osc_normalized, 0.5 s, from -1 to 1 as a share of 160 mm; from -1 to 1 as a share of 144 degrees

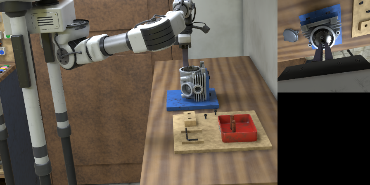R 633 190 163, 0 0 -100, 1 -100 0, 9. Base. Camera 628 -1573 657, -10 94 -32, 99 8 -8

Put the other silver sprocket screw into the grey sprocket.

[-0.006, 0.001, -0.021, 0.000, 0.000, 0.000, 0.87, 0.000, 0.000, 0.000]
